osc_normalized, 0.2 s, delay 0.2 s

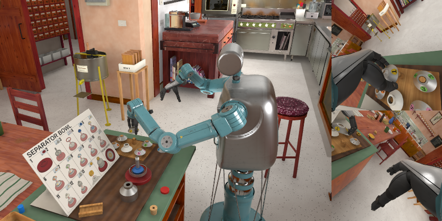R 487 -220 1011, 0 0 -100, 100 0 0, 96, tips 15 -12 123, 21 106 124, 4 106 125. L 624 75 931, 0 0 -100, -65 76 0, 59, tips 15 -10 125, 22 -83 125, 4 -84 126. Base. Camera 54 1303 1697, 26 -86 -44, -96 -29 -1

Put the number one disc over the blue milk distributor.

[0.000, 0.000, 0.000, 0.000, 0.000, 0.000, -1.00, 0.000, 0.000, 0.000, 0.000, 0.000, 0.000, 0.000, 0.000, 0.000, -0.119, 0.247, 0.029, 0.006, -0.006, -0.149, 0.08, 0.000, 0.000, 0.000, 0.000, 0.000, 0.000, 0.000, 0.000, 0.000, 0.000, 0.000, 0.000]
